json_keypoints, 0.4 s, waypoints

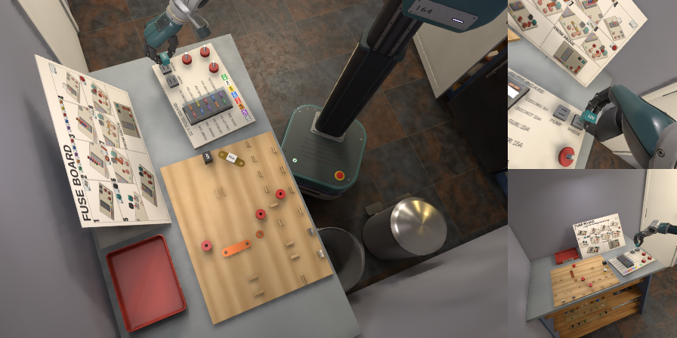R 241 -616 85, 3 -3 -100, 71 -70 5, 16, tips 14 30 124, 24 61 126, 6 61 125, -10 42 56, -22 42 51. Base. Camera 796 -244 1045, -32 -2 -95, -31 95 8
{"arm": {"points": [237.2, -611.8, 204.6, 228.7, -603.2, 83.9, 254.0, -628.4, 85.6], "thumb": [14.5, 30.2, 123.9], "index": [24.3, 60.6, 125.5], "middle": [5.6, 61.3, 125.0], "ring": [-10.3, 42.0, 56.4], "little": [-21.8, 41.7, 51.2]}, "base": [0.0, 0.0, 0.000]}

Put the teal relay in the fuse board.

{"arm": {"points": [234.0, -614.0, 184.4, 230.6, -610.9, 64.0, 245.4, -625.7, 65.0], "thumb": [19.0, 61.6, 109.8], "index": [20.6, 42.8, 118.5], "middle": [5.1, 45.9, 117.4], "ring": [-10.1, 41.9, 56.5], "little": [-21.3, 41.3, 51.5]}, "base": [0.2, 0.0, 0.000]}
